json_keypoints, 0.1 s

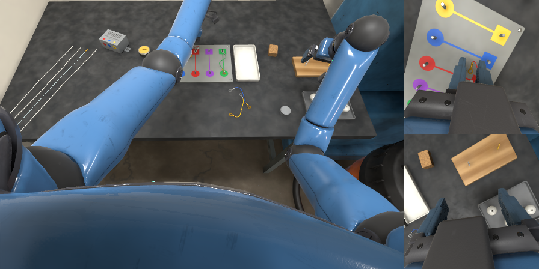R 629 -291 146, 51 -7 -86, -14 -99 0, 94. L 697 186 57, -13 28 -95, 91 41 0, 22. Camera 88 10 642, 39 7 -92, 17 -98 0
{"right": {"points": [568.1, -282.7, 248.9, 636.9, -234.5, 146.0, 621.4, -347.5, 145.9]}, "left": {"points": [712.9, 152.9, 171.3, 716.6, 195.1, 57.0, 678.1, 177.7, 57.2]}}

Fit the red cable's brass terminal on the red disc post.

{"right": {"points": [568.6, -282.7, 248.6, 637.3, -234.5, 145.6, 621.8, -347.5, 145.5]}, "left": {"points": [712.1, 152.5, 162.5, 712.2, 194.0, 48.6, 680.9, 180.1, 48.7]}}
